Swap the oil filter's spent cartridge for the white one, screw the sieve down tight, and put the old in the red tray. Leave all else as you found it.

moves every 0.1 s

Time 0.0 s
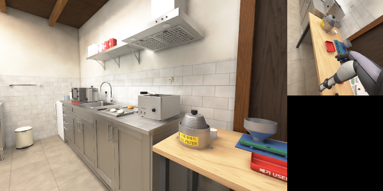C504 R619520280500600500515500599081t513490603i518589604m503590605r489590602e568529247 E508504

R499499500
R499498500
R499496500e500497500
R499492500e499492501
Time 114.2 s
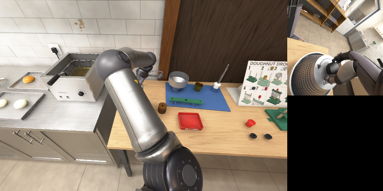C545 R490615366500600500427500432043t512511605i520567605m505567606r492534555e480544321 E439545

R500499499500427500500
R499499499500426500500
R499499499500426500500
R500499499500426500500
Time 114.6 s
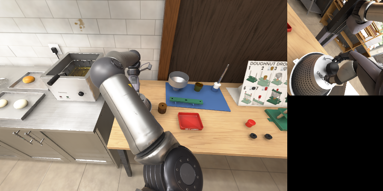C545 R490615366500600501511501401043t512511605i520567605m505567606r492534555e474548320 E439545

R500499498500426500500e459508464
R500499498500426500500e450518453
R500499498500425500500e446528445
R499498499500425499500
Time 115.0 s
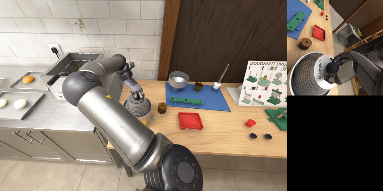C545 R490615366499600501581501441043t513511605i520567605m505567606r492534555e460552306 E439545

R500498499500425499500e470502443
R501498499500425499500
R501498498500426499500t500505500i500495500m500494500
R501498498500426499500
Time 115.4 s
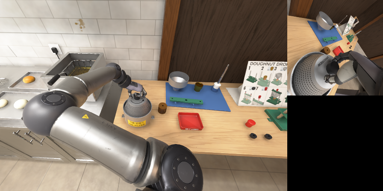C545 R491616366499600500598501521042t513512605i520566606m505566606r492534555e453550289 E439545

R500498498501438499500t500505500i500495500m500494500
R500498499501460499500t500505500i500494500m500494500
Rt500504500i500499500m500499500
Rt500504500
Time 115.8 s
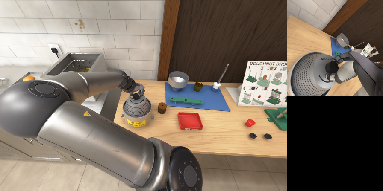C545 R490615366500600500572500569032t513516605i520562606m505560606r492534555e457538284 E439545

Rt500505499i499496499m500497498
Rt501511498i499493499m500492498r500500498
R500499499500504500500t502515497i499490498m500489497
R500499499500523500500t502515496m500490497r500500497
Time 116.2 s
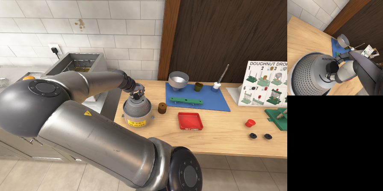C545 R491615366500600500572500570030t512518605i520561606m505560606r492534554e457538284 E439545

R499499499500545500500t502516496i499491498m500490497
R499500499500563500500r500500498
R499499499500571500500r500500498
R499499499500574499500
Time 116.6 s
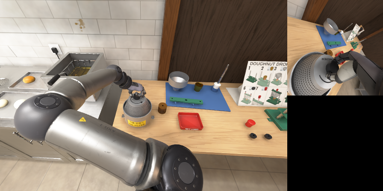C545 R491615366499600500596501529029t512518604i520560605m505560606r492534552e452552290 E439545

R500499499500575499500r500500498
R500499499500575499500
R500499499500575500500r500500498
R500499499500575500500
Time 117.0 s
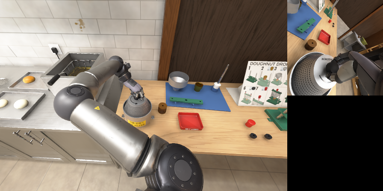C545 R490615366500600501580500440029t512518604i520560605m505559606r492534549e457559306 E439545

R501499499500575501500e537496545
R501499499500574501500t503516496r500501499e544479539
R501499499500574501500e550464532
R501499499499575501500e552457523
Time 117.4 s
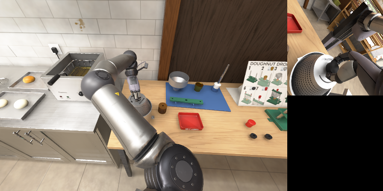C545 R491615366501600501509501400029t512518604i520560605m505559606r492535548e470554319 E439545

R501499498499575501500e544461513
R500499498499575501500r500501499
R500499498500575501500
R500499498500575501500
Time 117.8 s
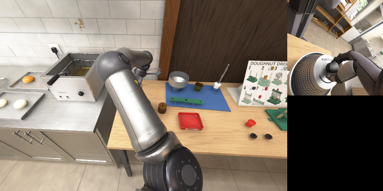C545 R490615366501600500441500420029t512518604i520560605m505559606r492535547e480544321 E439545

R500499498500575501500
R500499498500575500500
R501499498500575500500
R500499498501575500500e478482465
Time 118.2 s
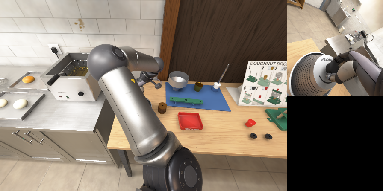C545 R490615366500600499401500490029t512517604i520559605m505559606r492536547e477537315 E439545

R500499497501575500500
R500499497500576500500
R500499497500576500500t505517496m500492497
R500499497500576500500
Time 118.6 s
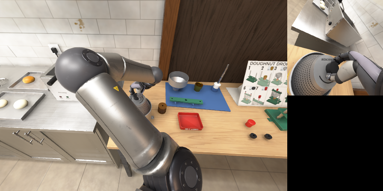C545 R490616366500600499433501574029t511517604i520559605m505559606r492536547e468534301 E439545

R500499497501571500500t504513498i499495499m500494498
R500499497501553500500t501504500i500498500m500498500
R500499497501527500500t500499500i500501500m500501500
R500499498500490499500t500497500i500502500m500501500e503500506
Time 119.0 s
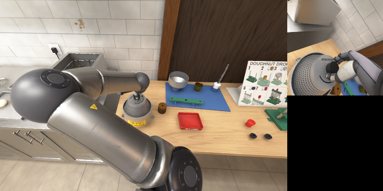C545 R490615366499600500491500600031t511517605i520561606m505561606r492536547e460537289 E439545

R500500498500459499500t500496500i500503500m500502500
R501500499500437499500t500495500i500503500m500503500
R501499499501428501500i500505500m500507499r500499504
R501499499501426501500t501498500m501505499
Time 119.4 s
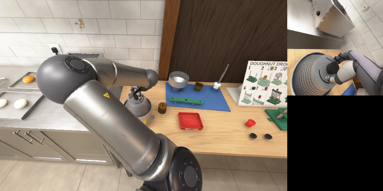C545 R490615366501600499440501580040t511512605i520565606m505565606r492535548e467534300 E439545

R500499498501426501500r500499504
R500499498500426501500r500499505
R500499498500426501500m500499500
R500499498500426500500
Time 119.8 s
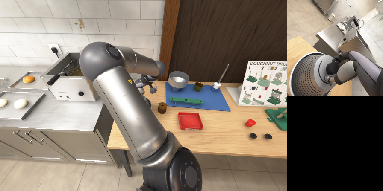C545 R490615366500600500402501520043t512512605i520567606m506568605r492534553e478536314 E439545

R501499499500426500500r500500502
R500499499500426500500
R500499499500426500500
R500499499500426500500
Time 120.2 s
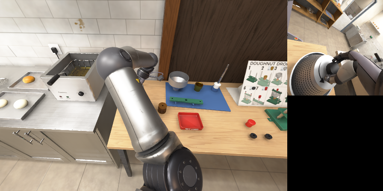C545 R490615366501600500426501432043t512511605i520567606m505567605r492534555e481542321 E439545

R500499499500426500500
R500499498500426500500
R499499498500426500500
R499499498500426500500
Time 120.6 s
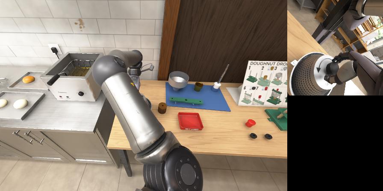C545 R490615366500600501501501400043t512511605i520567606m505567605r492534556e476547320 E439545

R500499499500426500500e462508470
R500499499499426500500e452517460
R500499499499426500500e446526449
R499499498500425499500e452520443
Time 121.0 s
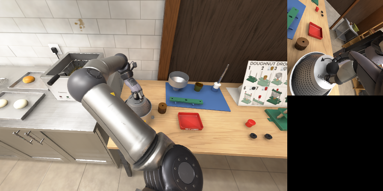C545 R490616366500600501567501426043t512511605i520567606m505567605r492534556e462551309 E439545

R500498498500425500500
R501498498500425500500
R501498498500426500500t500504500i500496500m500496500
R501499499501426499500t500505500i500495500m500495500
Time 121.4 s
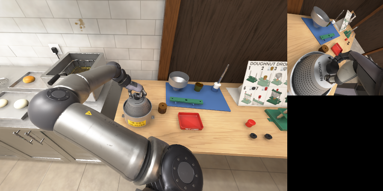C545 R491616366499600500599502511042t512512605i520567606m505566605r492534556e454550291 E439545

R500498499501429499500i500495500m500495500
R500498499501448499500t500505500i500494500m500495500
R500498499501471499500t500504500i500494500m500495500
Rt500504500i500499500m500500499
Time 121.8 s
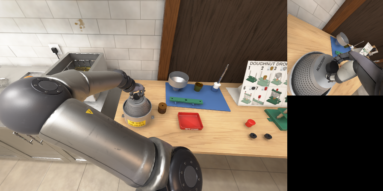C545 R490615366499600500573501568032t512517605i520562606m505561606r492534556e458537285 E439545

Rt500503499i500497499m500499499
Rt501510498i499495499m500496499r500500498
Rt501515496i499491498m500492498
R500499499500512500500t502522494i498487497m500488497r500500497
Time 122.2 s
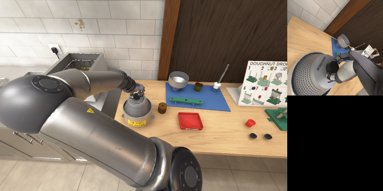C545 R491616366500600500571500570030t512518604i520561606m505561605r492534554e459536284 E439545

R500499499500534500500t503529490i498484496m499485495
R499499499500555500500i498484495r500500498
R499499499500568500500t504531488i498483495m499485494r500500498
R499499499500573500500r500500498
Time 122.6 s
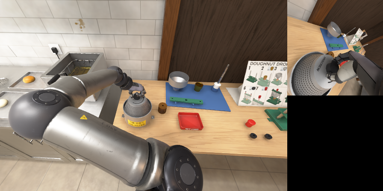C545 R491616366499600500596501529028t511519604i520560605m504559605r492534552e453548288 E439545

R500499499500574499500r500500498
R500499499500574499500
R500499499500574499500t505530489r500500498
R501499498500574500500
